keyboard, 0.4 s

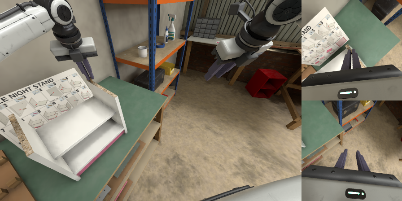R 250 230 389, 1 88 48, 97 -12 20, 36. L -281 267 445, -13 94 30, 92 1 38, 6. Base. Head -15 43. Camera 585, 0 69 73, 100 0 0

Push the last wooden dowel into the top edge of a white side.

L> f16 x6
